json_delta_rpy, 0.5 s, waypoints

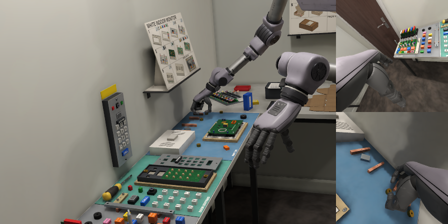R 287 -637 37, 2 3 -100, 88 -47 0, 14, tips 15 25 109, 23 66 109, 5 43 75, -11 40 66, -27 38 60. L 593 424 283, 0 0 -100, -100 0 0, 96, tips 15 12 123, 26 -105 124, 5 -106 125, -16 -106 122, -40 -102 103. Base. Camera 1113 1197 706, -31 -90 -30, -93 36 -11

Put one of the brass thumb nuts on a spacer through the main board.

{"right": {"position": {"x": 1.1, "y": -10.0, "z": -20.9}, "rotation": {"roll": -1.2, "pitch": 1.1, "yaw": 2.1}, "thumb": {"thumb_x": 0.1, "thumb_y": -0.3, "thumb_z": -0.7}, "index": {"index_x": -0.1, "index_y": 0.4, "index_z": 0.1}, "middle": {"middle_x": 0.0, "middle_y": 0.0, "middle_z": 0.2}, "ring": {"ring_x": -0.1, "ring_y": 0.0, "ring_z": -0.6}, "little": {"little_x": 0.0, "little_y": 0.0, "little_z": 0.2}}, "left": {"position": {"x": 0.0, "y": 0.2, "z": 0.1}}, "base": {"forward": 0.0, "left": -0.1, "turn_left": 0.0}}
